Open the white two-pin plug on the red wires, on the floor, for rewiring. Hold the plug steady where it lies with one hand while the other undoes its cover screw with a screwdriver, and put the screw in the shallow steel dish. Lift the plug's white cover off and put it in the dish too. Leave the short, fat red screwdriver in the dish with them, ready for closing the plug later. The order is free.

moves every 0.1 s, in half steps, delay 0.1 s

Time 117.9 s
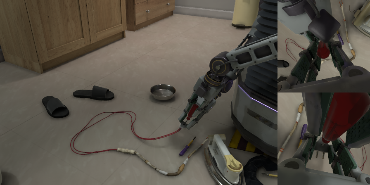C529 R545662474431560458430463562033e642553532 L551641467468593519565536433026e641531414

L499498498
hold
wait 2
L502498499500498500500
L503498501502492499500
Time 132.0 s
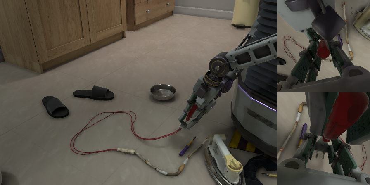C529 R545662474431560458430463562033e642553532 L550642467468593519570536439026e641531415

hold
L502496499506486499500
L502498499513468495500
L502498499517452490500e502504503
L502498499521440488500e499500503
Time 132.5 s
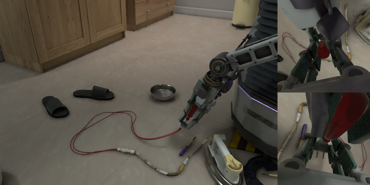C529 R545662474431560458430463562033e642553532 L550642467468593519577537449026e642532415

L502498499523434487500e498498501
L504498500523434487500
L503498501523434487500e502502503
L503498501524434486500e498500504
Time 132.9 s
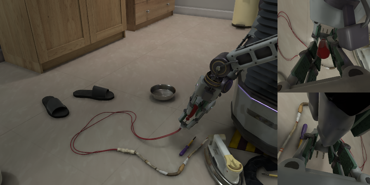C529 R545662474432560458430463561033e642553532 L551642467468593519594534495026e642532414

L502498499524434486500e497498502
L503498501523434487500
L503498501523434487500e498502501
L502498503523434487500
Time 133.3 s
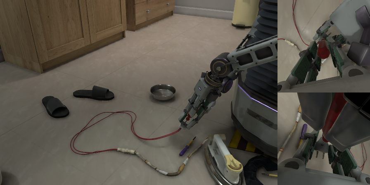C529 R545662474431560458430463562033e642553532 L551642467468593519586521546026e643532414

L501496502523434487500e498500504
L501496502519446489500
L498496501510474494500e494496501
hold
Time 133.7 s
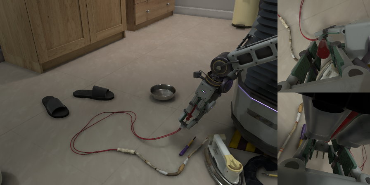C529 R545662474431559458430463562033e642553532 L551642467468593519558504582026e643532414

hold
L502498499501500502500
L502498499
hold
